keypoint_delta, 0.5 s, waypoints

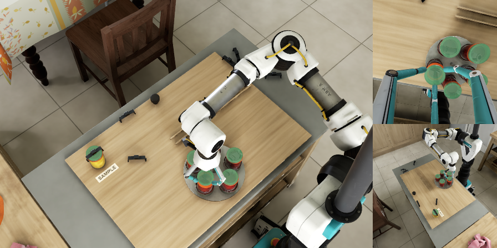R 60 1337 529, 0 100 0, 92 0 39, 52, tips 0 -32 199, 28 16 199, -29 17 200. Base. Camera 1461, 0 88 48, 100 0 0

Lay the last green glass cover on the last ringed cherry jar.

R502514500512499505486500494t500511498i483491496m519491495 B500500500
